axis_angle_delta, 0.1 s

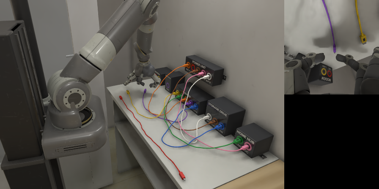R 460 484 54, 16 30 -94, -82 57 4, 31, tips 0 -32 157, 30 125 157, 0 23 160, -30 124 157. Camera 123 -699 648, 22 85 -47, 97 -25 0

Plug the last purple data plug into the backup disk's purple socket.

gripper: 2.6; thumb: 0.0 0.5 0.1; index: 0.0 0.0 0.0; middle: 0.0 0.0 0.0; ring: 0.0 0.0 0.0
